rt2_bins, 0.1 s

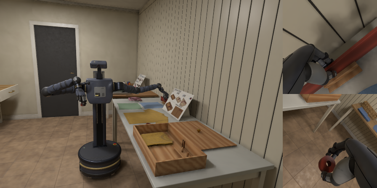R 461 -165 193, 0 0 -100, 94 35 0, 38, tips 15 20 124, 23 73 126, 6 73 125, -10 43 56, -22 42 51. L -80 894 57, 0 0 -100, -8 -100 0, 2, tips 17 -38 125, 24 -55 125, 4 -54 125, -12 -52 121, -26 -51 109. Base. Camera 1984 -92 605, -94 29 -21, 28 96 4

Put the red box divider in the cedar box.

0 128 128 128 128 128 128 196 128 128 128 128 128 128 128 128 128 128 128 128 128 128 128 128 128 134 128 128 128 255 128 128 128 128 128 128 128 128 128 128 128 128 128 128 128 128 128 128
